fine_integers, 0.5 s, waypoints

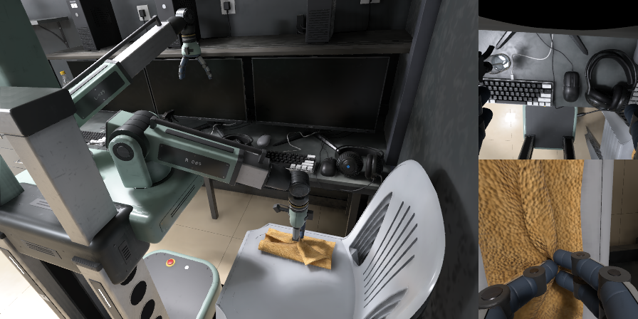R 180 -605 695, 9 0 -100, 100 -1 9, 0, tips 0 -9 146, 12 3 147, -12 4 147. L 634 -44 1112, 0 0 -100, 0 -100 0, 126, tips 0 75 145, 12 -74 147, -12 -74 147. Camera -469 -697 1433, 77 34 -54, 34 -93 -9
18030,-60536,69537,21919,21614,943,0,0,-915,14601,1151,330,14721,-1151,423,14680,63440,-4412,111177,-31410,-9,-12,12610,0,7516,14544,1152,-7409,14653,-1151,-7409,14653

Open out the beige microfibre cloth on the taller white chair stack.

18555,-60549,70912,21921,21617,953,10,0,877,13726,1151,-1080,14041,-1151,-926,14030,63434,-4408,111175,-31418,-9,-7,12610,0,7516,14544,1151,-7409,14653,-1152,-7409,14653
